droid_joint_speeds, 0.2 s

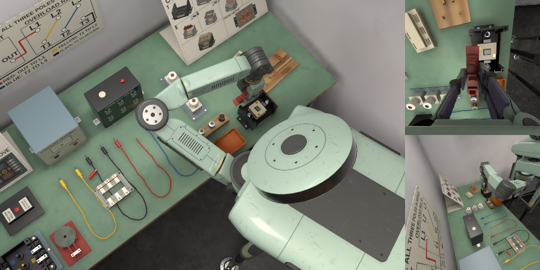R joints -9 109 74 130 66 91 -8, 396 -298 130, 1 0 -100, -90 43 -1, 23. Torso joints 618. Base. Camera 180 390 1623, 17 -30 -94, -84 -54 2

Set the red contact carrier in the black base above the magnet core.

[0.35, 0.12, 0.09, 0.11, -0.06, -0.18, -0.73, 0.88, -0.001, 0.000, 0.000, 0.00]
